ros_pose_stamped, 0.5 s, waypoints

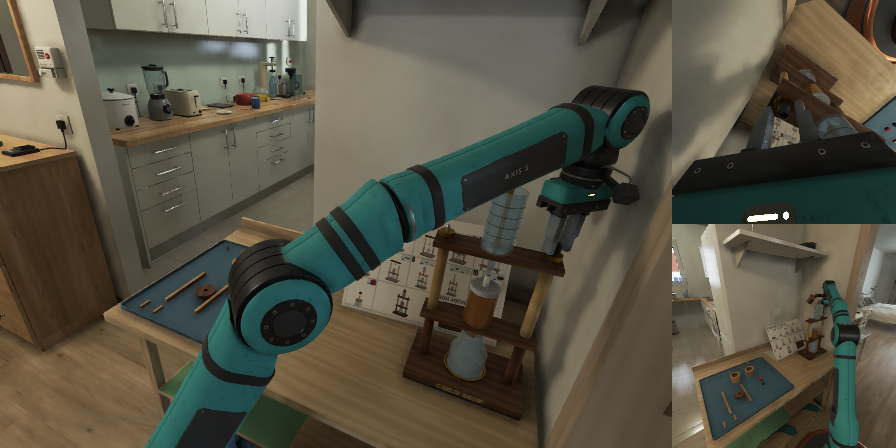R 349 -740 374, 1 0 -100, -34 94 0, 30. Base. Camera -218 -338 676, 90 -1 -44, 1 -100 4
pose: {position: {x: 0.3486, y: -0.7399, z: 0.3736}, orientation: {x: -0.174, y: 0.985, z: 0.001, w: 0.005}}
gripper: {position: 0.0301}
base: {forward: 0.0000, left: 0.0000, turn_left: 0.000}

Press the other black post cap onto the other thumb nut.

pose: {position: {x: 0.3630, y: -0.7420, z: 0.4115}, orientation: {x: -0.161, y: 0.987, z: -0.026, w: 0.008}}
base: {forward: -0.0001, left: 0.0001, turn_left: 0.000}
